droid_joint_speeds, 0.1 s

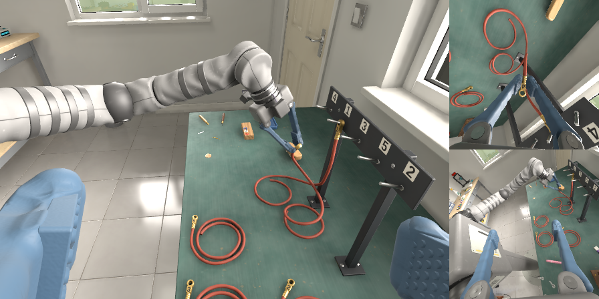R joints 59 46 17 137 -102 129 -7, 288 -202 1293, 29 80 -53, 83 -49 -28, 124. L joints 68 27 -55 80 -146 93 96, 717 111 982, 41 -31 -86, 89 -7 45, 10. Camera 247 -234 1373, 46 66 -59, 81 -58 -1

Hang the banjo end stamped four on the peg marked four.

[0.00, 0.00, 0.00, 0.00, 0.00, 0.00, 0.00, 0.00, 0.17, 0.08, -0.10, 0.10, 0.00, 0.11, 1.21, 1.00]
